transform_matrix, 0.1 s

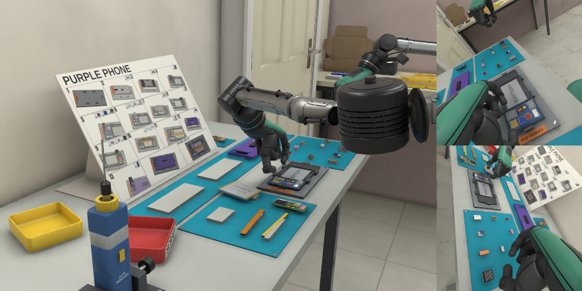R 489 -312 951, 0 0 -100, 66 75 0, 5, tips 18 32 107, 18 62 108, 6 43 74, -10 40 66, -21 39 60. L 555 53 893, -22 -1 -97, 1 100 -1, 29, tips 16 -17 107, 17 -77 108, 6 -44 74, -10 -41 65, -21 -39 59. Base. Camera 216 945 1263, 46 -83 -31, -87 -49 1
right matrix: -0.748 0.663 0.004 0.489 0.663 0.748 -0.001 -0.312 -0.004 0.002 -1.000 0.951; gripper: 0.005; thumb: 0.018 0.032 0.107; index: 0.018 0.062 0.108; middle: 0.006 0.043 0.074; ring: -0.010 0.040 0.066; little: -0.021 0.039 0.060
left matrix: -0.974 0.009 -0.224 0.555 0.011 1.000 -0.007 0.053 0.224 -0.009 -0.974 0.893; gripper: 0.029; thumb: 0.016 -0.017 0.107; index: 0.017 -0.077 0.108; middle: 0.006 -0.044 0.074; ring: -0.010 -0.041 0.065; little: -0.021 -0.039 0.059
base: 0.000 0.000 0.000

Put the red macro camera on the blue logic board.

right matrix: -0.835 0.550 0.003 0.515 0.550 0.835 0.001 -0.278 -0.003 0.002 -1.000 0.942; thumb: 0.018 0.032 0.106; index: 0.018 0.061 0.108; ring: -0.010 0.040 0.067; little: -0.021 0.039 0.059
left matrix: -0.980 0.030 -0.198 0.554 0.032 0.999 -0.006 0.092 0.197 -0.012 -0.980 0.908; ring: -0.010 -0.040 0.066
